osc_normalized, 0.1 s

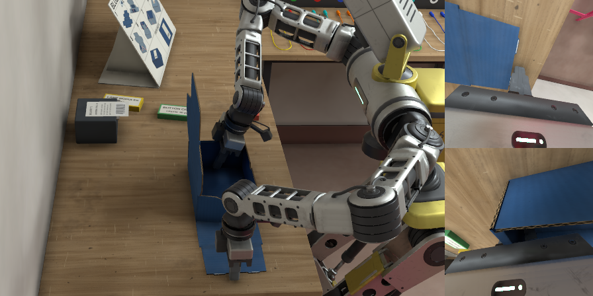R 421 -114 21, 31 -11 -95, -4 99 -13, 18. L 416 293 15, 0 0 -100, -3 100 0, 0. Base. Camera 595 1378 1093, -10 -82 -57, -99 9 5

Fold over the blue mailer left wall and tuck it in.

[0.000, 0.000, 0.000, 0.000, 0.000, 0.000, 0.73, 0.000, -0.026, -0.005, 0.000, 0.000, 0.000, 1.00, 0.000, 0.000, 0.000]
